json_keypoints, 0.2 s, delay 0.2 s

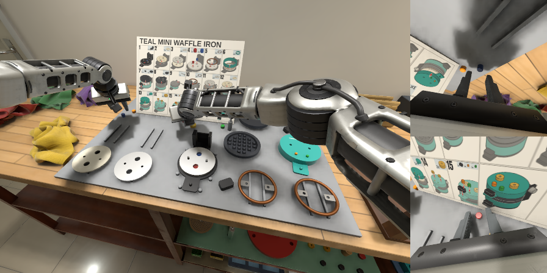R 651 95 33, 66 24 -71, 34 -94 0, 32. L 682 355 53, 44 16 -88, -34 94 0, 32. Base. Head 1 42. Camera 124 2 409, 74 1 -67, 2 -100 0
{"right": {"points": [571.1, 66.6, 117.9, 642.0, 119.7, 32.9, 659.4, 71.2, 32.8]}, "left": {"points": [629.6, 335.3, 159.5, 673.2, 379.1, 53.4, 691.1, 330.1, 53.4]}, "base": [0.0, 0.0, 0.000], "head": [0.018, 0.733]}

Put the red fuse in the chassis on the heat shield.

{"right": {"points": [571.1, 66.6, 117.8, 642.0, 119.8, 32.9, 659.4, 71.2, 32.7]}, "left": {"points": [633.9, 337.3, 138.3, 677.6, 381.2, 32.2, 695.5, 332.3, 32.2]}, "base": [-0.2, 0.0, 0.000]}
